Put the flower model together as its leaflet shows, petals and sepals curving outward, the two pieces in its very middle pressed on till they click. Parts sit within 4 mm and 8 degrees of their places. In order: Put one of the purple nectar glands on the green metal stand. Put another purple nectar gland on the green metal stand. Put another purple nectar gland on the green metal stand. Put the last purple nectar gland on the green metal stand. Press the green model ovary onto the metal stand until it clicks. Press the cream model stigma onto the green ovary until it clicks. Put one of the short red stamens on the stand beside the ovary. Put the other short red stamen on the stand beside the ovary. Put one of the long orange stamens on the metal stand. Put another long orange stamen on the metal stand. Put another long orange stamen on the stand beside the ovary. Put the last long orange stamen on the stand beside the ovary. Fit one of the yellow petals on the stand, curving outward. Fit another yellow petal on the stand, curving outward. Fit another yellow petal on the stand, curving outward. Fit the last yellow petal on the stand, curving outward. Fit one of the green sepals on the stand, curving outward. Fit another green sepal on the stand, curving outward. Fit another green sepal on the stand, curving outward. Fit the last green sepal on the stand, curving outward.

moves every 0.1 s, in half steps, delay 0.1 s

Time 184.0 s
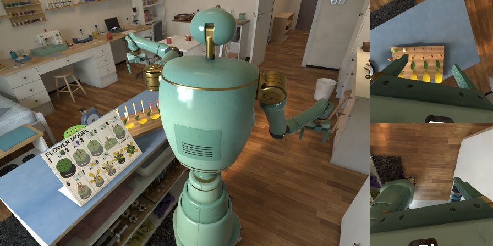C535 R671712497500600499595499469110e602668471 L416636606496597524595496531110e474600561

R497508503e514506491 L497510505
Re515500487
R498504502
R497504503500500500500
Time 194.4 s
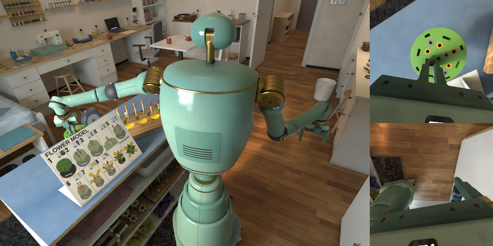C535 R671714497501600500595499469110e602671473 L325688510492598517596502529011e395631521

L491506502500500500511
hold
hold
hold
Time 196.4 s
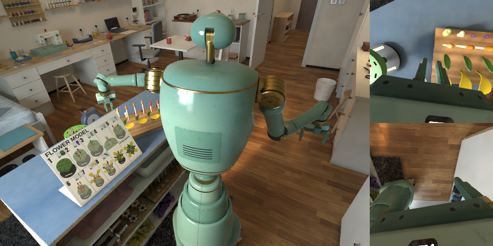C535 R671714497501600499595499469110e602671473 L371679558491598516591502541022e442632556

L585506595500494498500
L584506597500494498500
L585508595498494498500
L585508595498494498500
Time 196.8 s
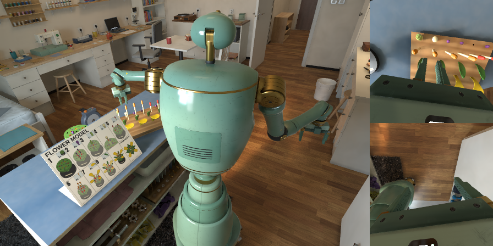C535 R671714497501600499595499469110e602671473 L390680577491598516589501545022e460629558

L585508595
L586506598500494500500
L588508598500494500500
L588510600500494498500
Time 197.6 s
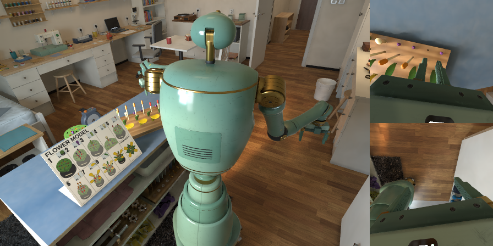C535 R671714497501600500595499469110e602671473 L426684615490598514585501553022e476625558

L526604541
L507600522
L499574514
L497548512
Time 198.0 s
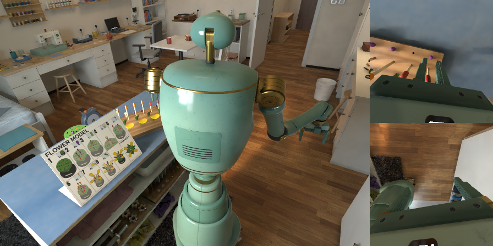C535 R670714497501600500595499469110e602671473 L432701621491599514584500554022e470632556

L495530511
hold
hold
hold
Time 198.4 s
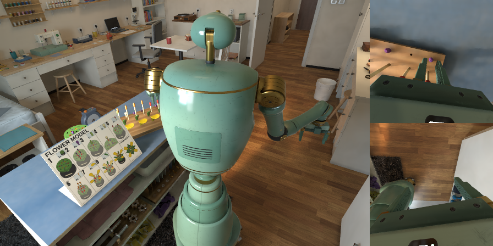C535 R671714497501600500595499469110e602671473 L432705621491598515584500554022e467635555

hold
L497524512
L497538512
L495546513502500500500
L495542513
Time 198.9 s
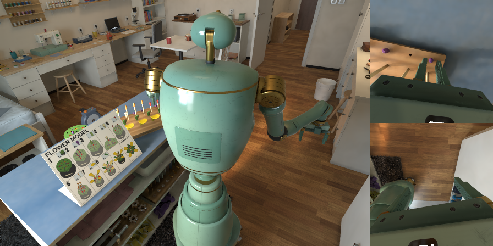C535 R671714497501600500595499469110e602671472 L432708621491598515584500554022e465637555

L497532514
L497520514500500500478
L496514516
hold
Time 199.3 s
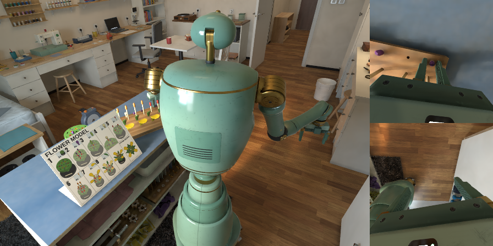C535 R671714497501600500595499469110e602671473 L432713621491598516584500554018e462639554

hold
L497510514
L497496512
L497472512
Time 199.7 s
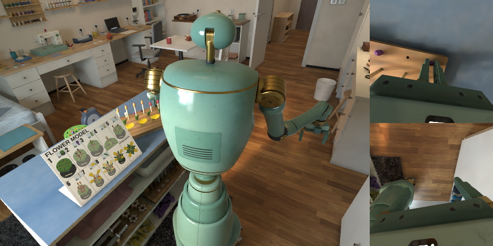C535 R671714497501600500595499469110e602671472 L432713621491598516584499554011e462639554

L495434511
L494402507
L483386494
L467390476
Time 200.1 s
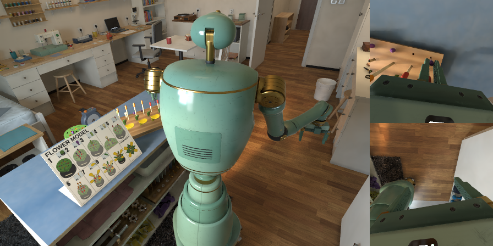C535 R671714497501600500595499469110e602671473 L431696621491598516584499554011e470633556

L439412453496500499500
L416436436
L403462424
L400480419
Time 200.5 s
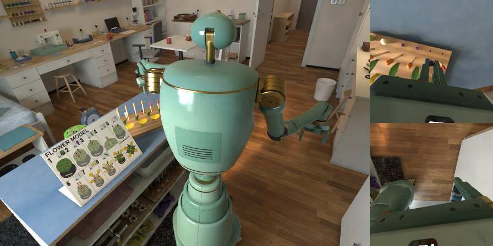C535 R671714497501600500595499469110e602671473 L418679609491598516584499554011e475624558

L396488417498500502500
L396494417
L394496416
L394496416
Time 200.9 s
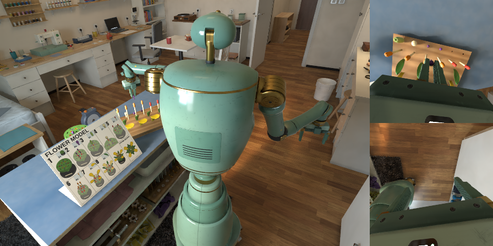C535 R671714497500600500595499469110e602671472 L401676593491598515585499553011e468624559

L394494416
L395494414
L396496417
L396496417
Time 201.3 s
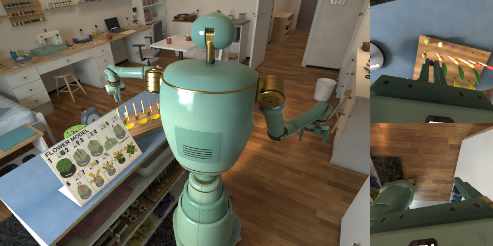C535 R671714497500600500595499469110e602671473 L377673572491598515584500553011e452625560

L394494416
L394494416
L392494416500502502500
L395494414
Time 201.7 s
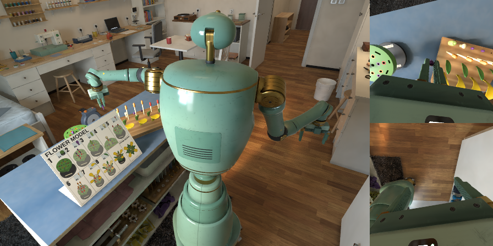C535 R671714497500600500595499469110e602671473 L356671554491599515585500553011e432624555

L395494414
L395496414
L392498416
L392504418
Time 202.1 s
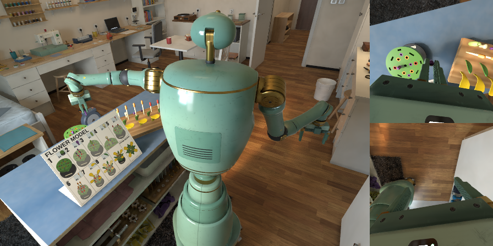C535 R671714497500600500595499469110e602671473 L336669535491598515585500552011e411622544

L403530424
L420554438
L446566465498498502500
L472564487
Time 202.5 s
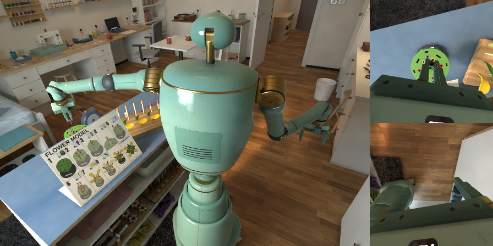C535 R671714497500600500595499469110e602671473 L319675521491598516585500552011e393620525

L487550501
L489534502
hold
hold
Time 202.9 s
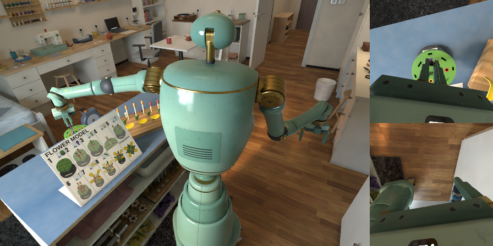C535 R671714497500600500595499469110e602671473 L318682520490598514585501553011e392622521

hold
hold
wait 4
L487510503502500500500
L489512504503500503500
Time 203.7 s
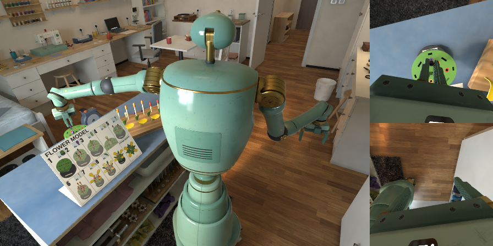C535 R671714497501600500595499469110e602671472 L318682520490598514585501553011e392623521

L489516504503500505500
L489518504
L487520501
L487522501
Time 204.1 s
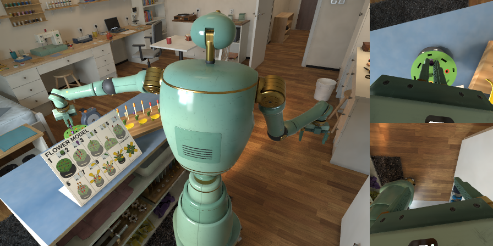C535 R671714497501600500595499469110e602671472 L318683520487598517585502553011e393624522

L487524501
L487522501
L487522501
L487522501
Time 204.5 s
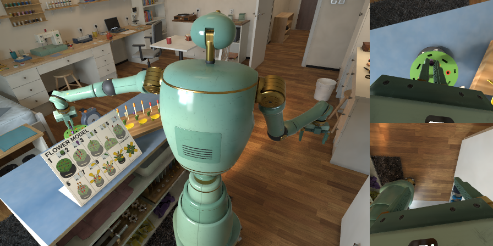C535 R671714497500600500595499469110e602671472 L318686520487598517585502553011e393625521

L487522501
L487520503
hold
hold
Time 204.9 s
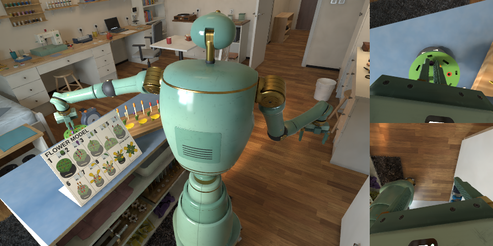C535 R671714497500600500595499469110e602671473 L318688520487598517585502553011e393626520

hold
L487512501500498498511
hold
L487510501500500500500
hold
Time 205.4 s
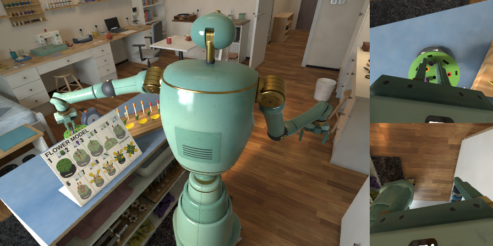C535 R671714497501600500595499469110e602671472 L318688520488598517585501553023e393626520

L489500502
L489486504
L499470514498500498500
L525462534497500497500
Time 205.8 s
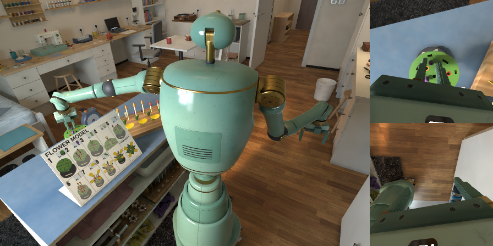C535 R671714497501600500595499469110e602671472 L318687520487598517585502553022e393625522

L554468562497500497500
L577484585497500495500
L587500594495500495500
L593508597493500494500
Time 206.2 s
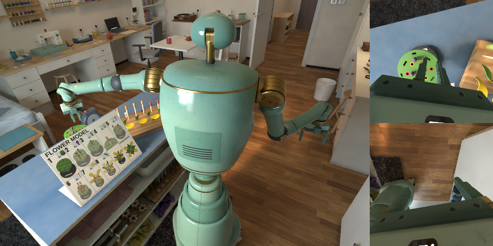C535 R671714497501600499595499469110e602671473 L329679531489598515585502553022e403625536

L593508597493500494500
L594510600493500494500
L593510597495500495500
L593510597495500495500
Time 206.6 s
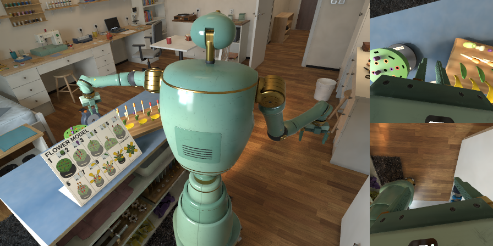C535 R671714497501600499595499469110e602671473 L350679550492599511585501553022e423626551

L593510597493500494500
L591510597493500494500
L593508597493500494500
L593510597493500494500
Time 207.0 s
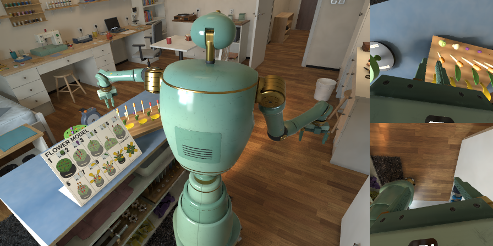C535 R671714497501600499595499469110e602671472 L370680569494600507585501553022e440625558

L593510597495500495500
L591512597495500495500
L591522597495500497500
L589540596495500497500
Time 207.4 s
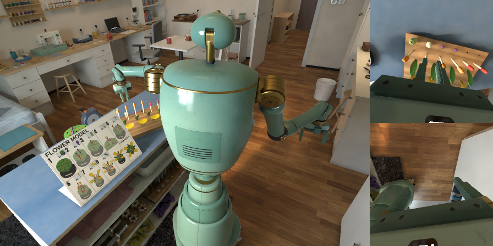C535 R671714497501600499595499469110e602671473 L390681588498600503585500553022e453622560

L571566582495500497500
L546596560
L520608537
L505594522500500498500
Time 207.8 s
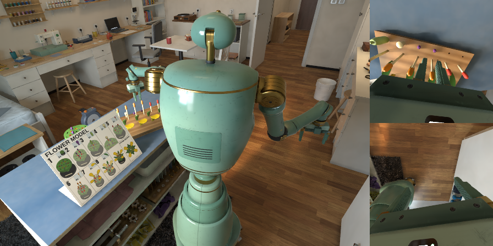C535 R671714497500600500595499469110e602671473 L406692604499600499585501553022e454626559

L504566517
L504542517
L504526517
L500518516500504498500
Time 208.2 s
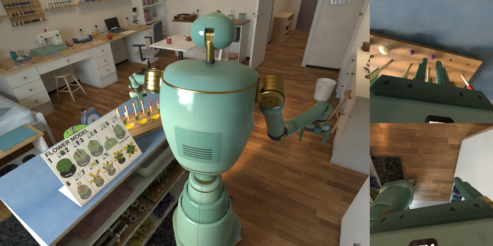C535 R671714497501600500595499469110e602671473 L406704604499600499584501554022e449633556

hold
hold
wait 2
L501510515
hold
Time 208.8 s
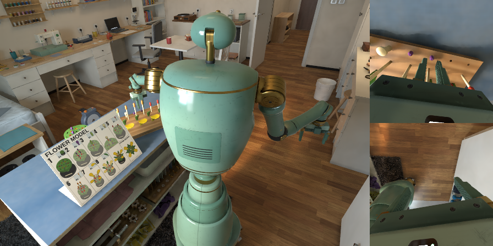C535 R671714497501600500595499469110e602671472 L407706605499600500584500554022e449633556

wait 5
L502526517500502498500
L504540519
L506548520498504498500
L509548523
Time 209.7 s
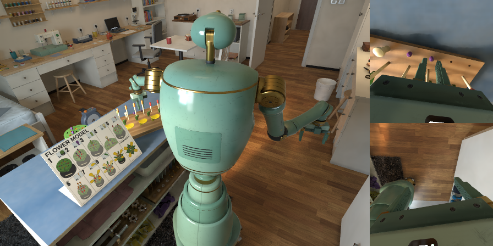C535 R671714497500600500595499469110e602671472 L407708605500600500584500554022e447635555

L513540524
L515528524501506496478
hold
L511518523
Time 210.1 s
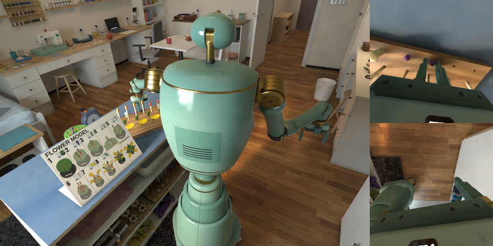C535 R671714497501600500595499469110e602671473 L406713605499600500584501554020e444637554

L509518523
L509516523
L506500520498504498500
L502478519
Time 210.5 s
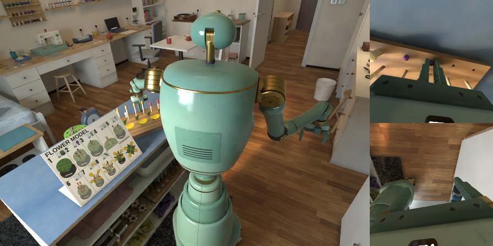C535 R671714497501600500595499469110e602671472 L407713605500600501584500554011e444637554

L498438516498500500500
L493406511
L489386504
L482384490
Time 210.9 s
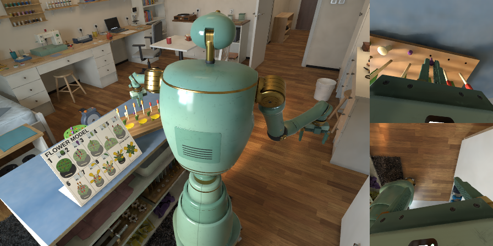C535 R671714497501600500595499469110e602671473 L407700605500600500585500553011e451631558

L465398463
L445420436
L429450414
L423474404
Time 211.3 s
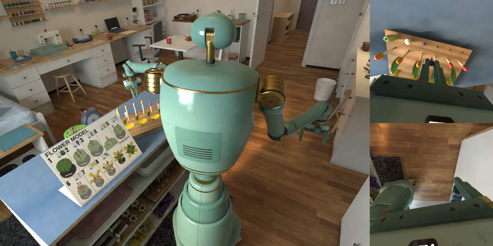C535 R671714497501600500595499469110e602671473 L401678597500600501584500554011e457620561

L420490400
L419498397
L419502397
L419504399
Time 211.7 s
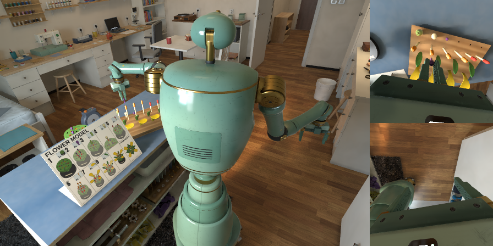C535 R671714497500600500595499469110e602671472 L386674576500600500584499554011e452620561

L417504397
L419504399
L419504397
L419504399500502500500
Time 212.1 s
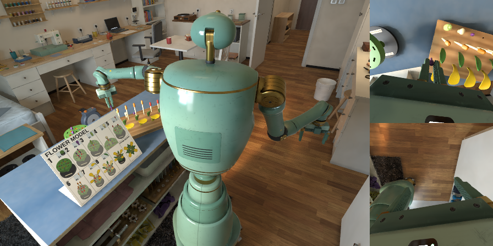C535 R671714497500600500595499469110e602671473 L370674553501600500584500554011e438622558

L417504397
L417502397
L419504397498500502500
L420506400
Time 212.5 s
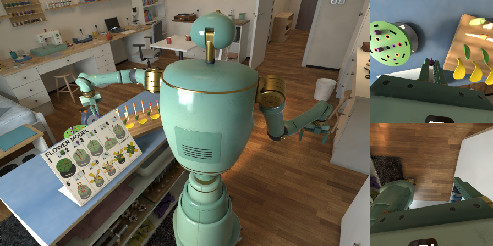C535 R671714497500600500595499469110e602671473 L354674531501600500585499553011e420623550

L423514404
L431524414
L451538444
L475544476
